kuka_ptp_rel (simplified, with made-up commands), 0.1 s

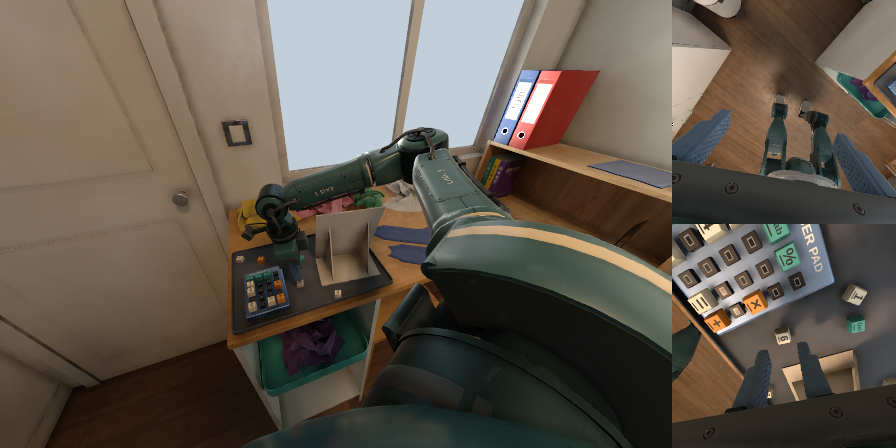R joints 100 55 -115 105 -89 81 -2, 428 -294 64, -9 -11 -99, 77 -63 0, 30. L joints 137 42 -109 107 -53 94 -119, 380 170 335, 0 0 -100, 0 -100 0, 110. Torso joints 459. Base. Head -48 36. Camera 88 -65 503, 54 -60 -59, -74 -67 0

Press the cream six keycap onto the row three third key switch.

R: PTP_REL {A1 -0.69, A2 -0.19, A3 -0.16, A4 -0.31, A5 -0.42, A6 -0.59, A7 0.04}
